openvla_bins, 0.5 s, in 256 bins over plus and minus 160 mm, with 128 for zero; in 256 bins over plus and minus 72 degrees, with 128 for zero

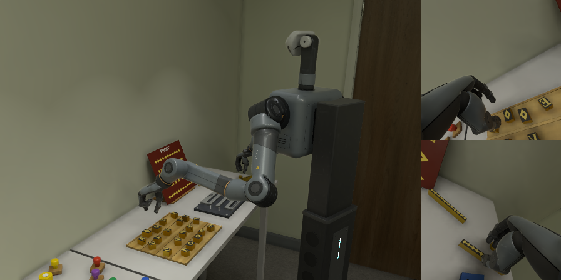R 180 170 2163, -2 96 28, -56 -25 79, 24, tips 17 27 123, 25 67 124, 6 67 124, -13 40 67. L -241 277 1528, -4 96 28, 97 10 -20, 16, tips 17 -23 124, 26 -69 125, 6 -44 75, -13 -40 67. Base. Camera 1613, 2 -96 -27

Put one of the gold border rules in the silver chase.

133 133 133 128 128 129 64 128 128 128 128 128 128 128 128 128 128 128 128 128 128 128 128 128 128 44 128 128 128 128 128 128 128 128 128 128 128 128 128 128 128
